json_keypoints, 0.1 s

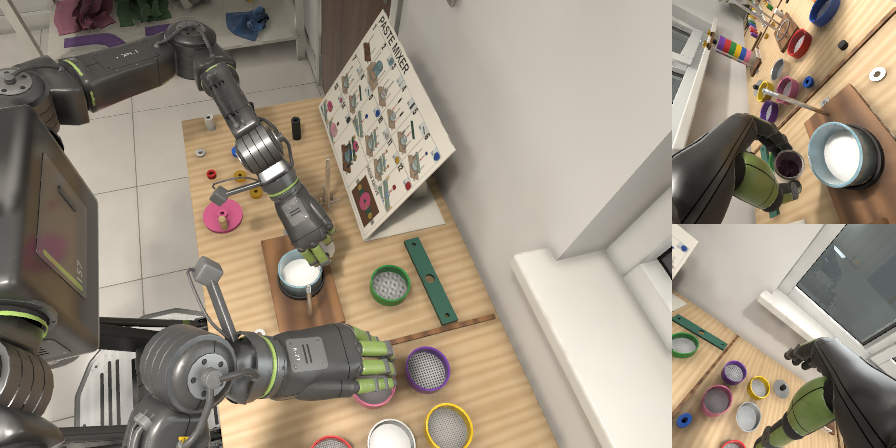R 420 -278 322, 19 0 -98, 98 0 19, 96, tips 15 -12 123, 21 106 124, 4 106 125, -13 107 122, -28 104 102. L 459 -1 121, 35 4 -94, -14 99 -1, 33, tips 15 -24 125, 23 -72 125, 6 -71 125, -10 -43 56, -22 -42 51. Base. Camera 366 -435 916, 15 51 -85, 97 -26 2
{"right": {"points": [396.6, -277.6, 439.3, 362.8, -277.9, 310.4, 476.6, -277.7, 332.7], "thumb": [15.0, -12.1, 123.1], "index": [21.1, 105.7, 124.2], "middle": [4.0, 106.4, 125.3], "ring": [-12.5, 106.7, 121.6], "little": [-28.2, 104.4, 102.2]}, "left": {"points": [417.0, -5.1, 232.9, 455.3, 25.4, 120.3, 462.8, -26.8, 121.0], "thumb": [15.0, -23.6, 124.5], "index": [23.2, -71.6, 125.3], "middle": [6.5, -71.2, 124.9], "ring": [-10.0, -42.7, 56.1], "little": [-22.1, -42.1, 50.6]}, "base": [0.0, 0.0, 0.000]}

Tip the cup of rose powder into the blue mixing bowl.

{"right": {"points": [396.8, -277.4, 439.6, 362.9, -277.8, 310.7, 476.8, -277.6, 333.0], "thumb": [14.9, -12.0, 123.1], "index": [21.1, 105.6, 124.3], "ring": [-12.6, 106.7, 121.6], "little": [-28.2, 104.3, 102.2]}, "left": {"points": [397.2, -7.4, 223.0, 453.9, 17.2, 118.4, 458.8, -20.0, 119.0], "thumb": [15.2, -36.9, 122.0], "index": [22.3, -64.5, 124.0], "middle": [6.2, -66.0, 122.8], "ring": [-10.1, -43.0, 56.1], "little": [-21.4, -41.3, 50.9]}}
